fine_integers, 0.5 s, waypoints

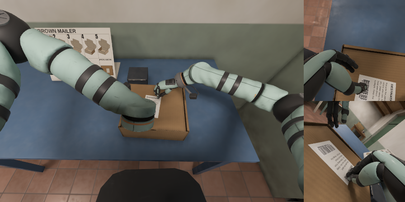R 482 -49 128, 3 29 -96, 10 95 29, 0, tips 11 38 103, 18 41 105, 4 42 105. L 374 40 170, 73 -31 -61, 30 -66 69, 37, tips 13 -15 104, 18 -64 105, 4 -65 105. Base. Head -2 49. Camera 119 -5 593, 58 -2 -81, -3 -100 0
48216,-4943,12765,1576,30887,4654,0,1103,3797,10338,1812,4107,10518,368,4214,10542,37427,3981,17023,22629,7678,8731,3691,1253,-1502,10446,1793,-6445,10516,354,-6461,10537,0,0,0,-292,8510

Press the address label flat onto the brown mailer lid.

47212,-3591,13071,1566,30889,4653,32,1399,4358,10114,1702,3541,10304,393,3898,10376,40003,13338,18890,21167,8681,7372,8060,1247,1021,10362,1797,-8909,10435,351,-8998,10546,1,1,-1,-280,8491
